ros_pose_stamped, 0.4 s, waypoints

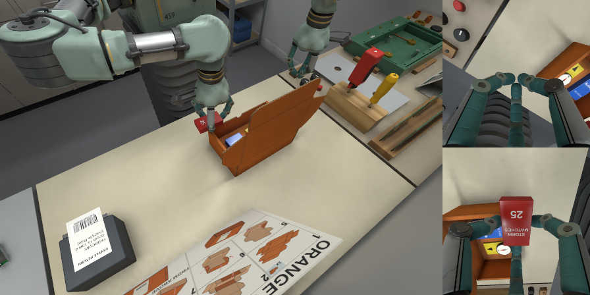R 452 -100 114, 0 -1 -100, -82 57 -1, 45, tips 0 -31 146, 26 16 146, -27 16 146. L 463 221 155, 0 0 -100, 94 -33 0, 6, tips 0 11 147, 9 -5 147, -9 -5 147. Base. Camera 800 -301 578, -46 30 -84, 55 84 1
right_pose: {position: {x: 0.4515, y: -0.0997, z: 0.1143}, orientation: {x: 0.465, y: -0.885, z: 0.003, w: 0.001}}
right_gripper: {position: 0.0455}
right_thumb: {thumb_x: 0.0000, thumb_y: -0.0305, thumb_z: 0.1461}
right_index: {index_x: 0.0264, index_y: 0.0155, index_z: 0.1462}
right_middle: {middle_x: -0.0267, middle_y: 0.0158, middle_z: 0.1457}
left_pose: {position: {x: 0.4631, y: 0.2207, z: 0.1551}, orientation: {x: 0.816, y: 0.578, z: 0.000, w: 0.000}}
left_gripper: {position: 0.0058}
left_thumb: {thumb_x: 0.0000, thumb_y: 0.0111, thumb_z: 0.1465}
left_index: {index_x: 0.0095, index_y: -0.0051, index_z: 0.1468}
left_middle: {middle_x: -0.0095, middle_y: -0.0051, middle_z: 0.1468}
base: {forward: 0.0000, left: 0.0000, turn_left: 0.000}

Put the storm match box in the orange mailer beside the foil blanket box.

right_pose: {position: {x: 0.5168, y: -0.0371, z: 0.0972}, orientation: {x: 0.498, y: -0.867, z: 0.001, w: 0.000}}
right_gripper: {position: 0.0306}
right_thumb: {thumb_x: 0.0000, thumb_y: -0.0227, thumb_z: 0.1438}
right_index: {index_x: 0.0174, index_y: 0.0075, index_z: 0.1422}
right_middle: {middle_x: -0.0179, middle_y: 0.0106, middle_z: 0.1430}
left_pose: {position: {x: 0.4633, y: 0.2212, z: 0.1549}, orientation: {x: 0.816, y: 0.578, z: 0.000, w: 0.000}}
left_gripper: {position: 0.0059}
left_thumb: {thumb_x: 0.0000, thumb_y: 0.0116, thumb_z: 0.1466}
left_index: {index_x: 0.0089, index_y: -0.0051, index_z: 0.1465}
left_middle: {middle_x: -0.0089, middle_y: -0.0051, middle_z: 0.1465}
